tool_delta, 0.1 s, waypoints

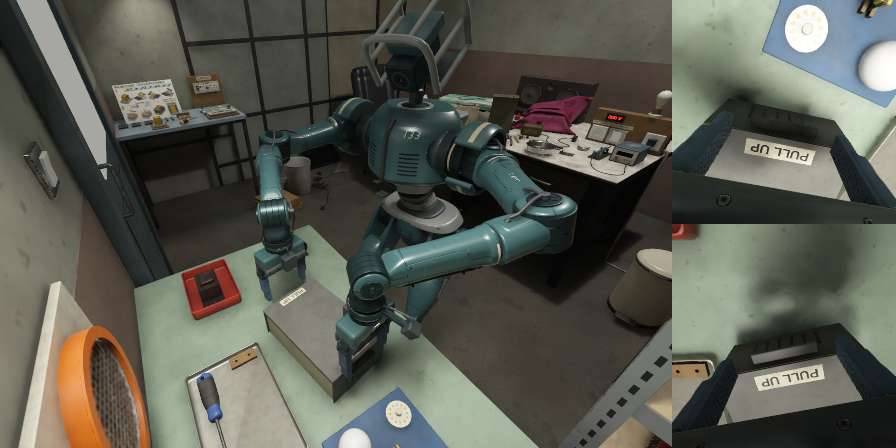R -144 556 558, 0 100 -1, 73 1 69, 92. L 40 556 364, 0 100 -1, -73 0 -68, 92. Base. Camera 662, -2 56 83, 100 3 0

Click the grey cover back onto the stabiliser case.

R500522423500500500500 L500479424500500500500 B500500500
